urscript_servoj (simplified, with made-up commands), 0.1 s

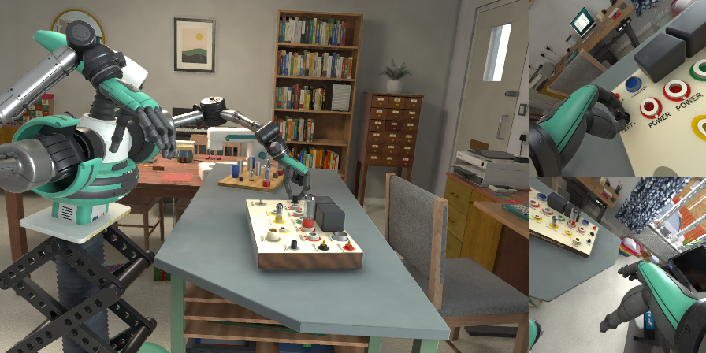R joints 131 91 -64 127 -79 104 -142, 341 -327 289, 1 0 -100, 100 0 1, 96, tips 15 -12 123, 21 106 124, 4 106 125, -13 107 122, -28 104 102. L joints 123 44 -112 97 72 -67 70, 618 183 72, -2 0 -100, -98 -21 2, 10, tips 15 -34 124, 24 -60 125, 6 -59 125, -10 -42 57, -22 -41 51. Torso joints 195. Base. Camera 684 -1038 433, -13 96 -24, 99 15 5
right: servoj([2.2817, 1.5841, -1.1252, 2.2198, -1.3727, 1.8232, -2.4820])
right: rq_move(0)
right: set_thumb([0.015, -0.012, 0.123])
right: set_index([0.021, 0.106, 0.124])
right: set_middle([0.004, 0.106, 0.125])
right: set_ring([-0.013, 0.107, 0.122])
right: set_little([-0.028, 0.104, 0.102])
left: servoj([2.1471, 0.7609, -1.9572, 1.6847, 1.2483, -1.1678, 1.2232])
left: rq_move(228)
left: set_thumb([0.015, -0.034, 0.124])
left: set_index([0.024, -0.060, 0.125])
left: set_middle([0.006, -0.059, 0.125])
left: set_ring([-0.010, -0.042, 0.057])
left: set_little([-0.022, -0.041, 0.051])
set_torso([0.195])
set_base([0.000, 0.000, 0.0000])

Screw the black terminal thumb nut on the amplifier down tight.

right: servoj([2.2781, 1.5898, -1.1288, 2.2236, -1.3750, 1.8173, -2.4847])
left: servoj([2.0931, 0.8663, -1.9020, 1.6633, 1.4117, -0.9413, 0.6644])
left: rq_move(255)
left: set_thumb([0.017, -0.051, 0.118])
left: set_index([0.022, -0.052, 0.122])
left: set_middle([0.006, -0.052, 0.121])
left: set_ring([-0.010, -0.042, 0.056])
left: set_little([-0.021, -0.040, 0.052])
set_torso([0.197])
set_base([0.000, 0.000, -0.0002])
